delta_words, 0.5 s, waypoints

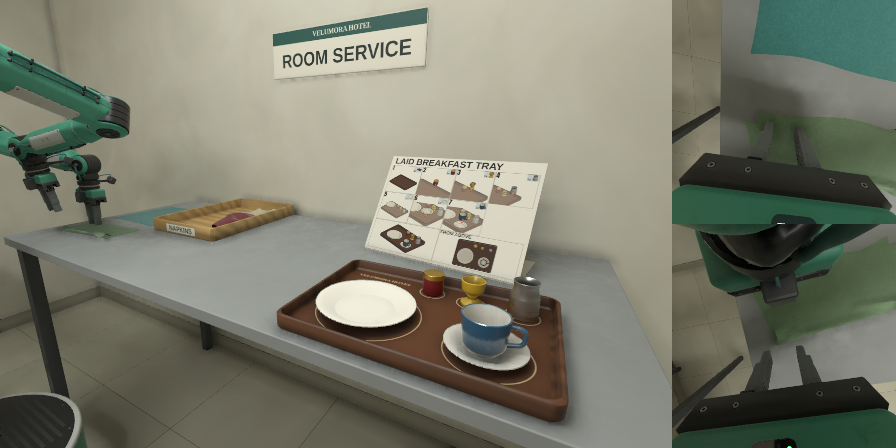R -965 250 1174, 9 98 16, 86 0 -51, 36. L -898 321 1265, -1 100 -1, 88 0 -48, 31. Base. Camera 335, 0 25 97, 100 0 0

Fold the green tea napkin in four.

R right 0 L left 5 down 2 near 1 tipnear 1 ccw 1 B500500500
